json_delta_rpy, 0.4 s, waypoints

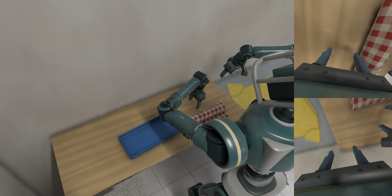R 511 -180 185, 34 4 -94, -12 99 0, 60. L 480 33 35, 0 -1 -100, -100 -9 0, 69. Base. Camera -221 606 998, 64 -24 -73, -35 -94 -1

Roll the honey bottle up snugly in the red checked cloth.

{"right": {"position": {"x": -0.1, "y": 0.0, "z": 0.0}}, "left": {"position": {"x": -20.2, "y": -2.0, "z": -6.3}, "rotation": {"roll": -0.1, "pitch": -0.2, "yaw": 0.0}}, "base": {"forward": -0.2, "left": 0.2, "turn_left": 0.0}}
